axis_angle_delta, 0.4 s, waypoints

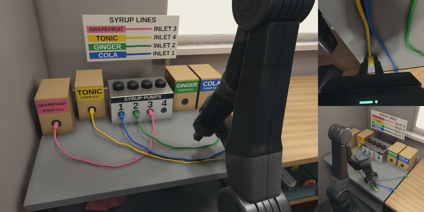R 343 -71 17, 3 -46 -89, 100 6 0, 17. Camera -271 242 575, 86 -5 -51, -3 -100 5

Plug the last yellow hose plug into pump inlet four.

position: 0.2 0.3 0.6; rotation: -0.01 0.03 1.00 1.0; gripper: 0.0
